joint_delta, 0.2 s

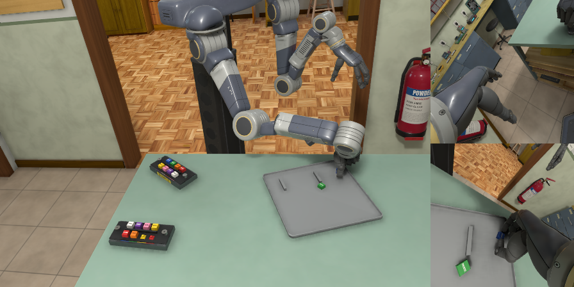R joints 14 51 -28 47 58 -105 -103, 529 -138 7, 0 0 -100, -42 91 0, 9, tips 17 29 107, 18 65 108, 7 43 74, -10 40 66, -21 39 60. L joints -23 11 26 138 -3 -111 -6, 371 201 138, 0 0 -100, -100 0 0, 96, tips 15 12 123, 21 -106 124, 4 -106 125, -13 -107 122, -28 -104 102. Torso joints 558. Base. Camera 940 -1014 775, -62 56 -55, 72 68 -12

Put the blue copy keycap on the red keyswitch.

R499500500500500500501492t500504500i500495500m500500500l500500499 B500500500
